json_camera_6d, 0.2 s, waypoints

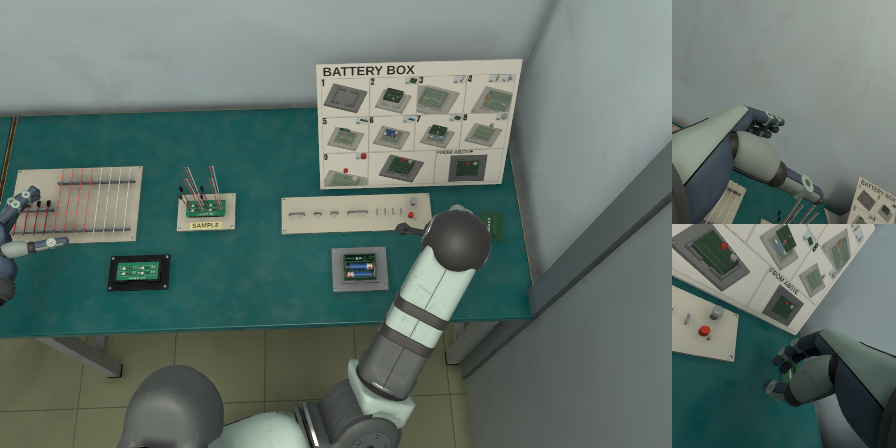R 242 12 1315, 3 34 94, 55 -79 27, 19, tips 13 24 104, 20 55 105, 5 56 105, -9 34 55. L -457 -11 976, 80 -51 33, 58 79 -20, 81, tips 13 10 103, 18 -89 104, 3 -89 105, -11 -90 102. Base. Camera 1279, 0 -40 -92
{"right": {"position": [0.242, 0.012, 1.315], "rotation": [-0.835, -0.507, 0.215, 0.549, -0.791, 0.270], "gripper": 0.019, "thumb": [0.013, 0.024, 0.104], "index": [0.020, 0.055, 0.105], "middle": [0.005, 0.056, 0.105], "ring": [-0.009, 0.034, 0.055]}, "left": {"position": [-0.457, -0.011, 0.976], "rotation": [0.158, -0.347, -0.925, 0.581, 0.790, -0.197], "gripper": 0.081, "thumb": [0.013, 0.010, 0.103], "index": [0.018, -0.089, 0.104], "middle": [0.003, -0.089, 0.105], "ring": [-0.011, -0.090, 0.102]}, "base": [0.000, 0.000, 0.000]}

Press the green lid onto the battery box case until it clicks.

{"right": {"position": [0.322, -0.002, 1.332], "rotation": [-0.460, -0.814, 0.355, 0.887, -0.437, 0.147], "gripper": 0.015, "thumb": [0.013, 0.028, 0.103], "index": [0.020, 0.052, 0.104], "middle": [0.005, 0.053, 0.104], "ring": [-0.009, 0.034, 0.055]}, "left": {"position": [-0.457, -0.012, 0.977], "rotation": [0.159, -0.345, -0.925, 0.581, 0.790, -0.196], "gripper": 0.081, "thumb": [0.013, 0.010, 0.103], "index": [0.018, -0.089, 0.104], "middle": [0.003, -0.089, 0.105], "ring": [-0.011, -0.090, 0.102]}, "base": [0.000, 0.000, 0.000]}
